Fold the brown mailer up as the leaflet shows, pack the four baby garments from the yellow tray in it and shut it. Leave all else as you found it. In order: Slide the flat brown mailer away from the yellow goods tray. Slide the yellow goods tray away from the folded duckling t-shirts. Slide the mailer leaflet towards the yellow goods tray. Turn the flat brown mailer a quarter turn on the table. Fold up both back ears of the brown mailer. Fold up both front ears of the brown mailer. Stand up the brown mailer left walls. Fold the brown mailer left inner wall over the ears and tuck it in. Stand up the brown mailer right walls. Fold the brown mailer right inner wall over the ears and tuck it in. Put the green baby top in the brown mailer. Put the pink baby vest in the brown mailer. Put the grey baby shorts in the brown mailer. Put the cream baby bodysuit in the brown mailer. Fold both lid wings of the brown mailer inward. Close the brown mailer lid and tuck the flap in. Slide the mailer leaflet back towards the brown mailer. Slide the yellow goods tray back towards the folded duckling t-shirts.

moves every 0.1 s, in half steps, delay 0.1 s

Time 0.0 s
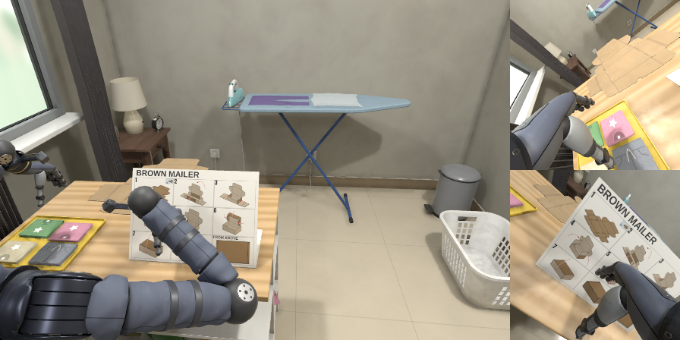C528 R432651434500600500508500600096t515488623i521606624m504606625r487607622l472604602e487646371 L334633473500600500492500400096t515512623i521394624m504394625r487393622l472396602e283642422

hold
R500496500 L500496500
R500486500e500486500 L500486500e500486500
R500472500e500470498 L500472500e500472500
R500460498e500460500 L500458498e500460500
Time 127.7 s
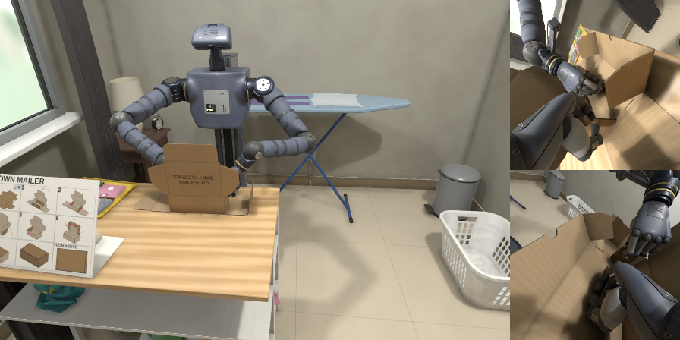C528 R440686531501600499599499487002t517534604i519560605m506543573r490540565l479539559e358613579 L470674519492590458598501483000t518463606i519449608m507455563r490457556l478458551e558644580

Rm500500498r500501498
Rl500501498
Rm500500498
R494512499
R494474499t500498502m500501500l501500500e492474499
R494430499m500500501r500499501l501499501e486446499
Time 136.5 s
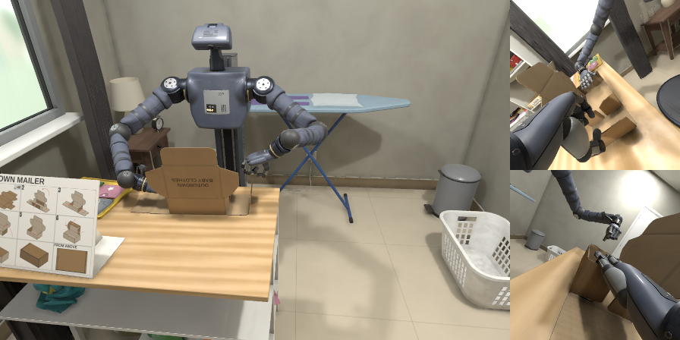C528 R419682536555583507583446486030t556604575i526643597m504653602r483645598l459623585e344633602 L498654526479598503597521487012t517472607i517434608m506456575r490460566l478461559e570632582

Rt503497503
Rt504496503
Lt500503504i500496506m500500504
Rt503496504 Lt500513513i499485514m499497520
Rt503497503 Lt500527517i501472516m499476542
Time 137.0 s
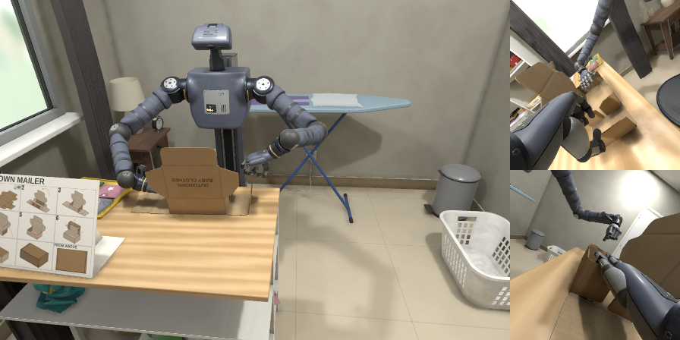C528 R419682536555583507583446486030t556604574i526643597m504653602r483645598l460623585e344633602 L498654526479598503597521487015t517474609i517431612m506457577r490460566l478461559e570632582

Lt499533511i506470509m499452543
Lt499525503i504479502m501443527
Lt498513499i505490499m501464509
Lt498506499i503496499m501481500
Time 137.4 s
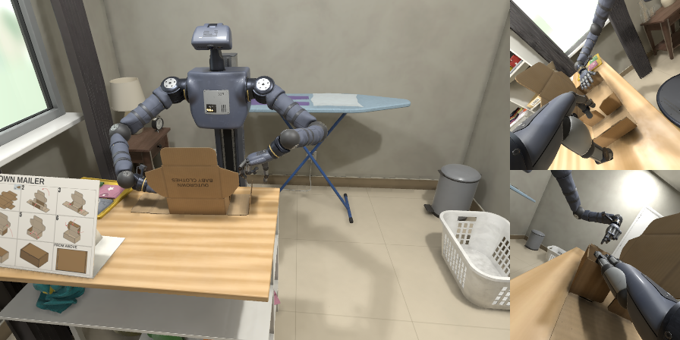C528 R419682536555583507583446486030t557603574i526643597m504653602r483645598l460623585e344633602 L498654526479598503597521487085t517506624i521398625m505413625r490460566l478461559e570632582

Rt501498503 Lm501493500
Lt500502500
hold
Lt500494501i500501500m500502500
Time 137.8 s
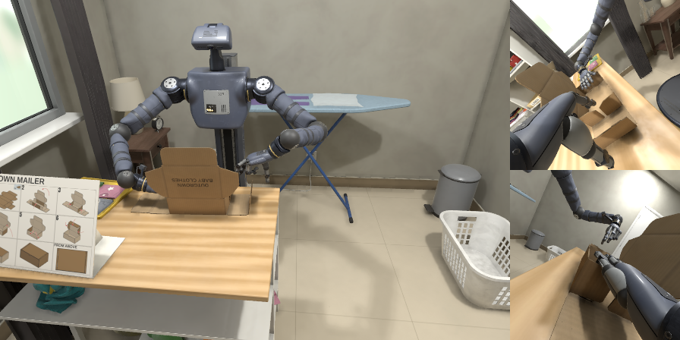C528 R419682536555583507583446486029t556604574i526643597m504653602r483645598l460623585e344633602 L498654526479598503597521487096t515513623i524398625m506394626r490460566l478461559e570632582

Rt503497503 L500504498t500487502i500509500m500511500
Rl499499500 L500506498t500486502i500509500m500512500
L498508498t500489501m500511500
Rt504496504l500499501 L498510498i500508499m500511500
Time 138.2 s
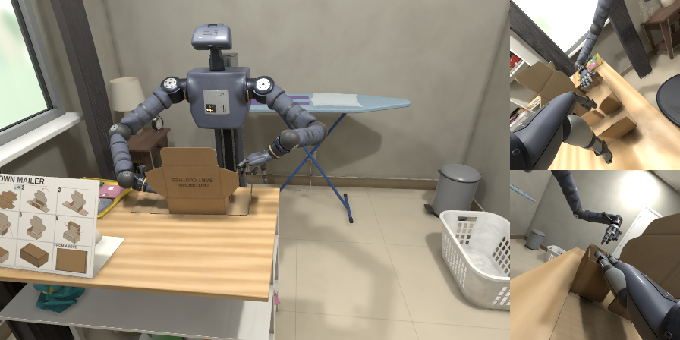C528 R419682536555583507583446486029t556604574i526643597m504653602r483645598l460623585e344633602 L498655526479598503597521487083t515502625i523407626m506403626r490460566l478461559e570632582

Rl500501499 L498508498i500509499m500512499
L498508498t500498498i500510500m500512500
Rt504496503l500501500 L498508498t500494499i500512500m500512500
L500508498t500491499i500512500m500512500
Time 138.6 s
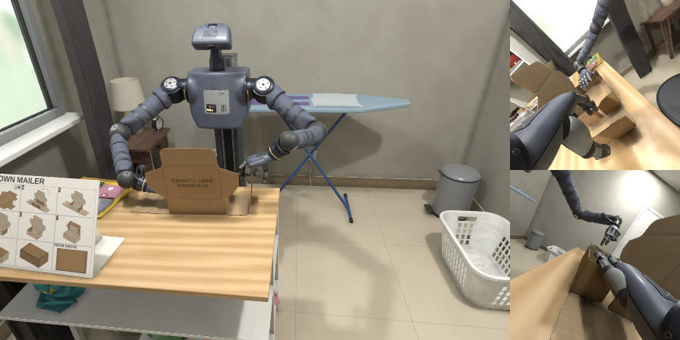C528 R419682536555583507583446486030t556604575i526643597m504653602r483645598l460623584e344633602 L497657526479598503597521487064t515495625i523417625m506417625r490460566l478461559e570633582

Rl501499502 L500508498t500490500i500505500m500505500
Rt503497503l501498502 L498508498t500489500i500505500m500505500
Rl501497503 L498508498t500499500i500501500m500501500
Rl500498501 L498508498t500496499i500505499m500505499
